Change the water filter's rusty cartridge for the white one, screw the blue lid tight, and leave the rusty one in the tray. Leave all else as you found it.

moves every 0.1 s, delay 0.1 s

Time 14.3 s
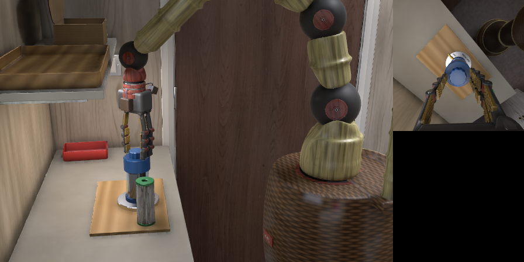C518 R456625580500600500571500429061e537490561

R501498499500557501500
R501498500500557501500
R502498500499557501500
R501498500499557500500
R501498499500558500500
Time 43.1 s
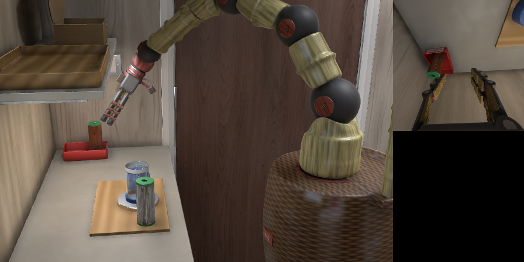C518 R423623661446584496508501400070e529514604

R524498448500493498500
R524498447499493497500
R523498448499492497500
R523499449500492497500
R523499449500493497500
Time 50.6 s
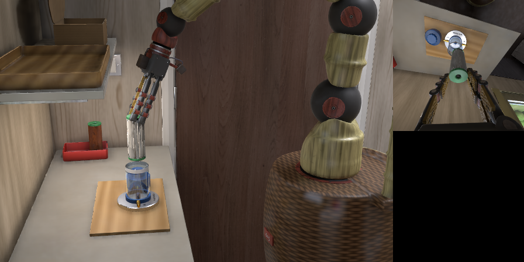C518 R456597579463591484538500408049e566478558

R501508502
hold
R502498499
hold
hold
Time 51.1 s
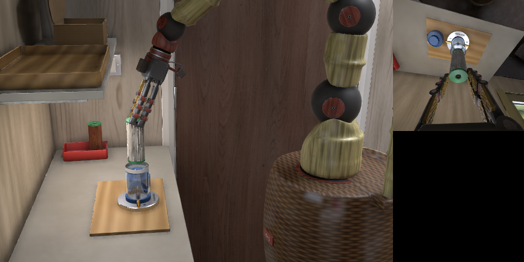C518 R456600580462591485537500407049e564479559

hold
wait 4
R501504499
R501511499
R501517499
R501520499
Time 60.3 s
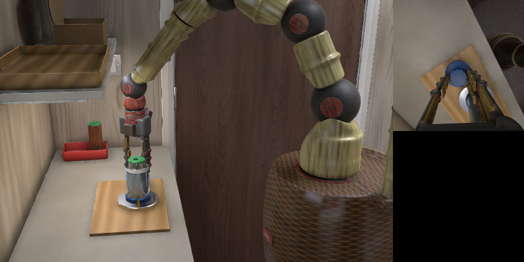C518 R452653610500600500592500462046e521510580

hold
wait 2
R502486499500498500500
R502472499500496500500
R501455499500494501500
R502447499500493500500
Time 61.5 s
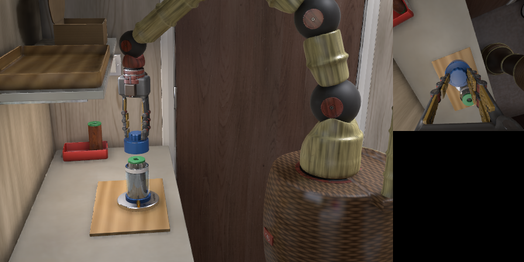C518 R453619607500600500599500483046e534494573

R508487447500479500500
R509498443500477500500
R508502448499475499500
R506508467499467499500
R503514487499460499500
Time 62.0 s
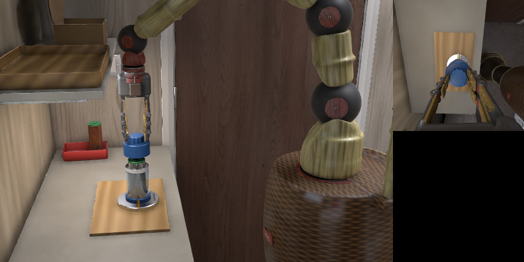C518 R456615581500600501597499525046e542488561

R501514498499458500500
R501510501499462500500
R501507501500473500500
R502507499500485500500
R502508499500493500500
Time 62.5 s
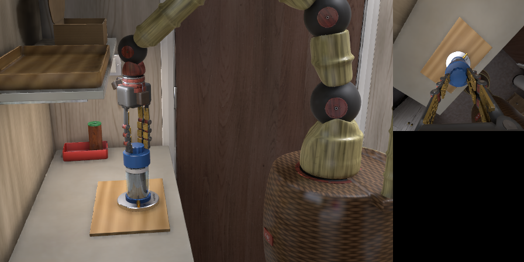C518 R456622580500600500563500578046e539490561

R501507499
R501504499
hold
hold
R501500499500524500500
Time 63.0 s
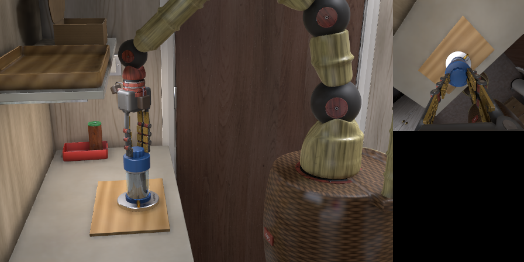C518 R456624580500600500561500579046e538491561

R501500499500547501500
R502501499500557501500
R502501499500558501500
R502501499500558501500
R502501499500558501500
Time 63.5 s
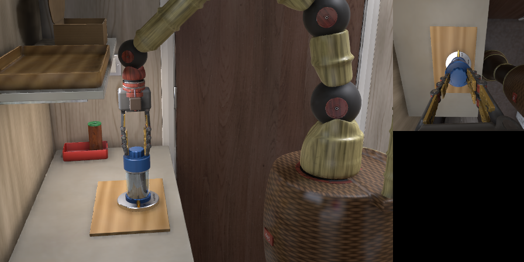C518 R456624580500600500600500507046e538491561

R502501499500558501500
R502501499500558501500
R502501499500559501500
R502501499500559501500
R502501499500558501500
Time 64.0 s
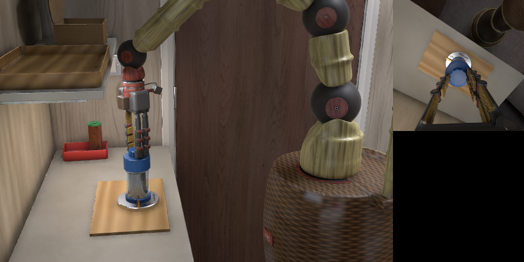C518 R456624580501600500548499412046e537491561

R502501499501558501500
R503501499501558501500
R503501499501558501500
R503501499501559501500
R503501499501559501500
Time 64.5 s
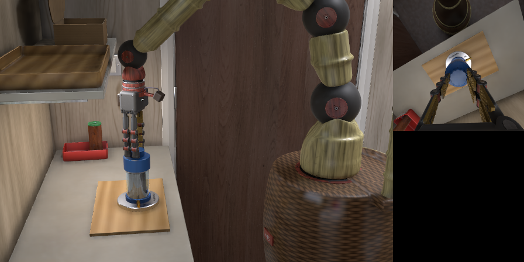C518 R456624580500600500448500414046e538491561

R502501498501558500500
R502501498500558500500
R502501498500558500500
R502501498500558500500
R502501498500558501500
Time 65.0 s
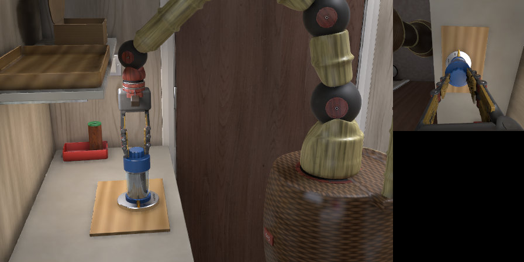C518 R456624580500600500400500491046e537491561

R502501498500559501500
R502501498500559501500
R502501498500558501500
R502501498500558501500
R502501498500554501500
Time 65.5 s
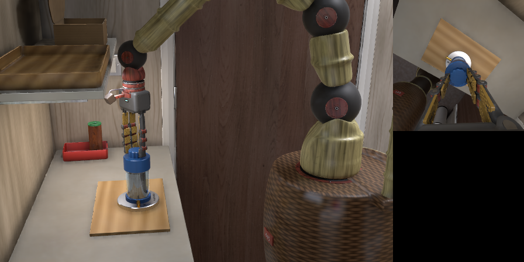C518 R456624580501600500442500581046e537491561

R502501498500535501500
R501501498500514501500
hold
hold
R501498499500500500500
hold
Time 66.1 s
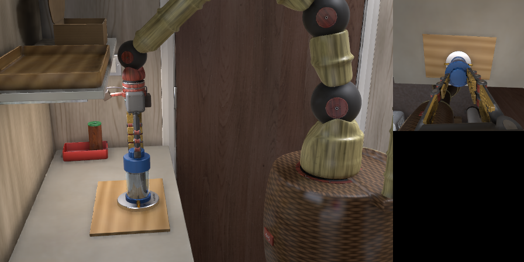C518 R456624580501600500479500598046e537491561

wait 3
R502498499
hold
hold
R502498499500500500515
hold
hold
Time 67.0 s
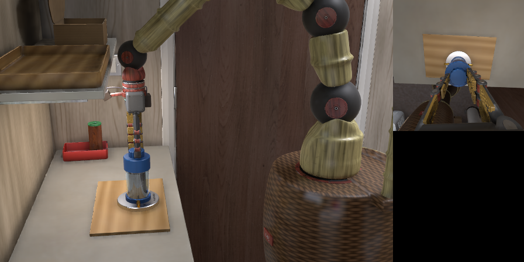C518 R456624580501600500479501598046e537491561

hold
hold
hold
hold
R501499499501486501500
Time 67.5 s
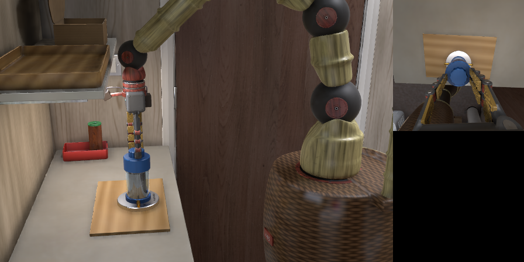C518 R456624580501600500479501598061e537491561

R501500499501464501500
R501500499500448500500
R501500499500444500500
R501499500500443500500
R502498499500443499500
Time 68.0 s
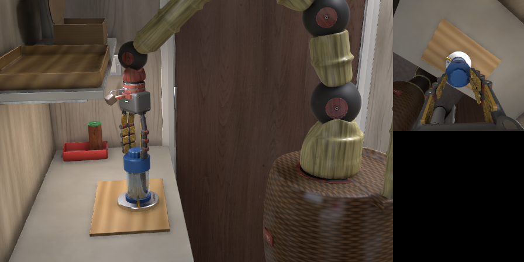C518 R456625580500600500418500558061e538491561

R502497499500443499500
R502498499500442500500
R501498500500442500500
R502498500500443500500
R501498499501443500500
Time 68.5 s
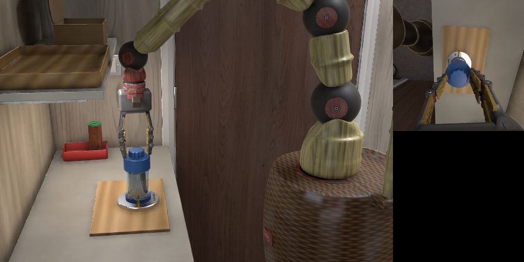C518 R456625580500600500405500468061e538491561

R501498499501443500500
R501498499500443499500
R502498500500443499500
R501498500500443500500
R501498500500443500500
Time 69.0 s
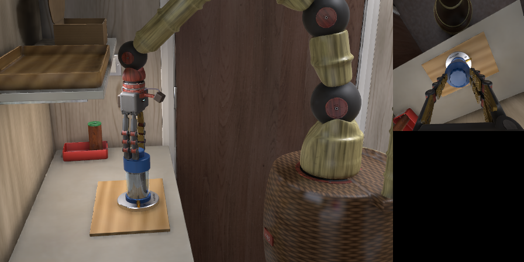C518 R456625580500600500480500402061e537491561

R502498499500442500500
R502498499501442500500
R501498499501443500500
R501498499500443500500
R501498499500443499500
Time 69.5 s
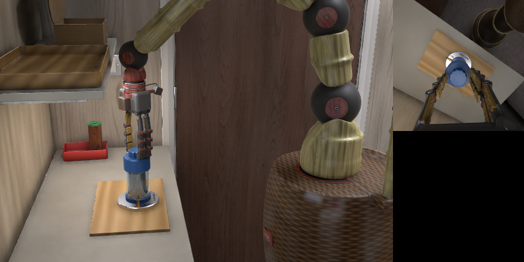C518 R456625580500600500575500433061e538491561

R501498500500443500500
R501498499500443500500
R502498499500443500500
R502498499501442500500
R501498500501443500500
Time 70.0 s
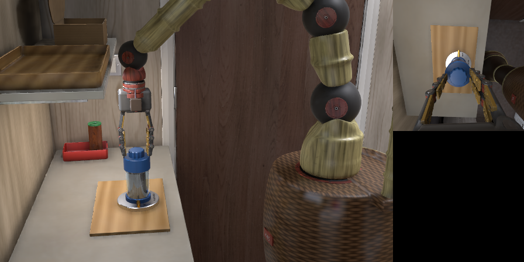C518 R456625580500600500592500540061e538491561

R501498499500457500500
R501498499500480500500
R502498500500495500500
R502498500500500500460
R501498499500500500460
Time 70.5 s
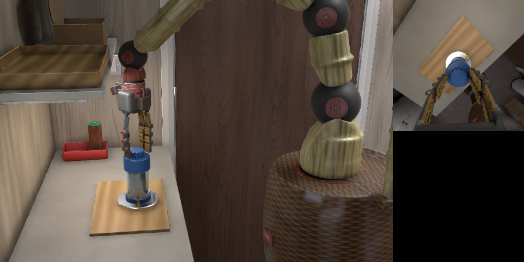C518 R456624580500600500561500579061e538491561

R501499499500500500460
hold
R502498499500501500460
R502498499500501500460
R502498499500500500490
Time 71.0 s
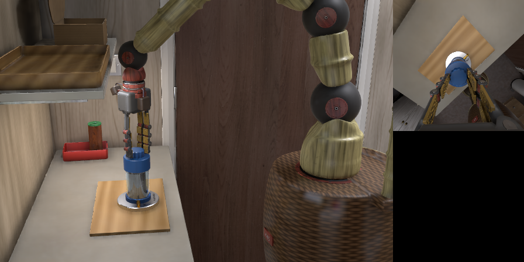C518 R456625580500600500562500579047e538491561

R502498499500500500490
R501498499500500500490
hold
hold
R502498499500514500500
